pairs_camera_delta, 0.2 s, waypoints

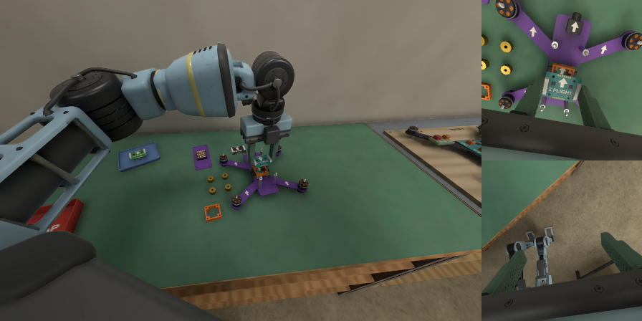R 394 113 136, 0 72 69, 95 22 -24, 110. L 59 -9 445, 1 73 69, 96 -20 20, 50. Base. Head 19 44. Camera 381, 0 -72 -69

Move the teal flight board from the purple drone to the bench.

R: position x=+0 y=+0 z=+0 | L: position x=+7 y=+7 z=-31 grip=-2 | base forward=+0 left=+0 turn_left=+0.0
